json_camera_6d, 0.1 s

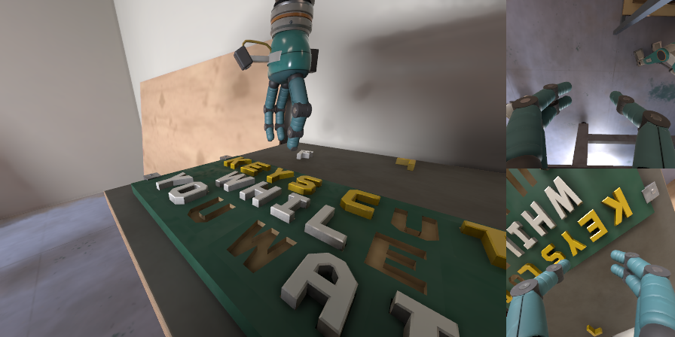R 54 -58 301, 0 94 35, -22 -35 91, 60, tips 0 -39 146, 12 37 147, -12 38 147. L -547 -113 244, 0 94 35, 70 25 -67, 56, tips 0 37 145, 12 -35 147, -12 -36 146. Base. Camera 131, 0 -94 -34
{"right": {"position": [0.054, -0.058, 0.301], "rotation": [-0.975, 0.074, -0.208, -0.221, -0.345, 0.912], "gripper": 0.060, "thumb": [0.000, -0.039, 0.146], "index": [0.012, 0.037, 0.147], "middle": [-0.012, 0.038, 0.147]}, "left": {"position": [-0.547, -0.113, 0.244], "rotation": [0.710, -0.245, 0.660, 0.704, 0.247, -0.666], "gripper": 0.056, "thumb": [0.000, 0.037, 0.145], "index": [0.012, -0.035, 0.147], "middle": [-0.012, -0.036, 0.146]}, "base": [0.000, 0.000, 0.000]}

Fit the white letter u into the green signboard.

{"right": {"position": [0.118, -0.049, 0.277], "rotation": [-0.952, 0.101, -0.288, -0.305, -0.329, 0.894], "gripper": 0.060, "thumb": [0.000, -0.039, 0.146], "index": [0.012, 0.038, 0.147], "middle": [-0.012, 0.039, 0.147]}, "left": {"position": [-0.547, -0.113, 0.245], "rotation": [0.710, -0.244, 0.661, 0.704, 0.247, -0.666], "gripper": 0.056, "thumb": [0.000, 0.037, 0.145], "index": [0.012, -0.036, 0.147], "middle": [-0.012, -0.036, 0.146]}, "base": [0.000, 0.000, 0.000]}
